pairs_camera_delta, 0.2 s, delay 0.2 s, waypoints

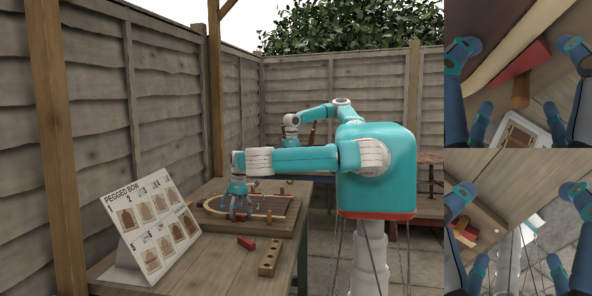R 360 71 1848, 3 99 16, 96 1 -28, 102, tips 0 -58 123, 57 0 123, 0 58 123, -58 0 123. L 55 254 1456, -7 98 20, 94 14 -32, 94, tips 0 56 125, 53 0 125, 0 -51 126, -52 0 126. Base. Camera 557, -4 -99 -15

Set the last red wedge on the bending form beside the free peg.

R: position x=+1 y=+1 z=+0 grip=+1 thumb thumb_x=+0 thumb_y=+0 thumb_z=+0 index index_x=+0 index_y=+0 index_z=-1 middle middle_x=+0 middle_y=+0 middle_z=+0 ring ring_x=+0 ring_y=+0 ring_z=+0 | L: position x=+10 y=+2 z=-81 rotation rx=-1.5 ry=+16.9 rz=-0.4 grip=-6 thumb thumb_x=+0 thumb_y=-2 thumb_z=-1 index index_x=-7 index_y=+0 index_z=-2 middle middle_x=+0 middle_y=+4 middle_z=-2 ring ring_x=+6 ring_y=+0 ring_z=-2 | base forward=+0 left=+0 turn_left=+0.0
